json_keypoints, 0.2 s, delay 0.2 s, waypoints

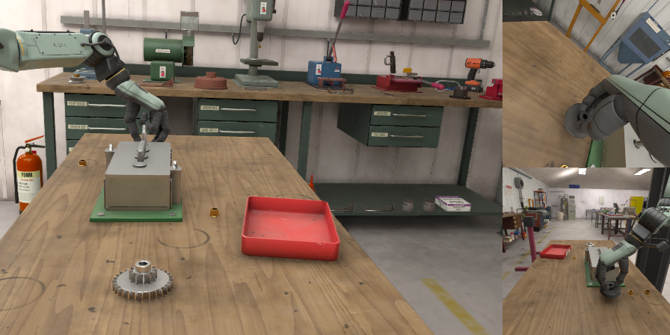R 608 -301 62, -1 0 -100, 31 -95 -1, 19, tips 20 37 148, 31 74 150, 7 75 149, -14 52 67. Base. Camera -639 -775 364, 95 15 -26, 17 -98 6
{"arm": {"points": [609.3, -301.6, 182.5, 602.4, -282.8, 62.6, 614.4, -319.5, 62.4], "thumb": [19.6, 36.7, 148.0], "index": [30.9, 74.2, 149.6], "middle": [7.4, 74.5, 149.5], "ring": [-13.8, 52.1, 67.0]}, "base": [0.0, 0.0, 0.000]}

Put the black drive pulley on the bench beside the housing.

{"arm": {"points": [608.1, -301.2, 155.5, 604.4, -289.7, 35.5, 611.8, -312.4, 35.4], "thumb": [22.7, 65.8, 136.6], "index": [28.0, 59.7, 144.6], "middle": [6.8, 59.9, 143.3], "ring": [-13.7, 52.2, 66.9]}, "base": [0.2, 0.0, 0.000]}
